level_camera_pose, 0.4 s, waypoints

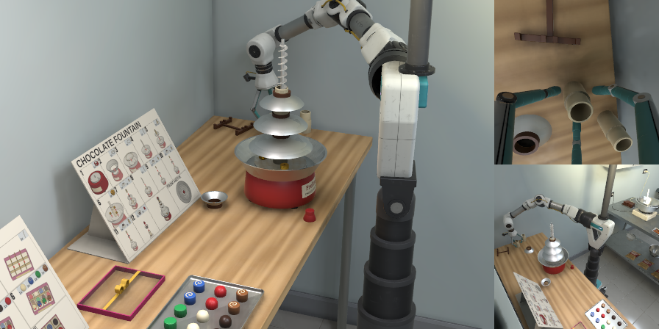R 98 1033 2624, 18 98 9, 88 -20 44, 62, tips 0 -38 199, 32 19 199, -32 19 199. Base. Camera 1078, 0 42 91, 100 0 0
R524758906518598509588480544062t500500500i500500500m500500500 B500500500

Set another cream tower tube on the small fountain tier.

R524759906518598509588480544059t500503500i498499500m502499500
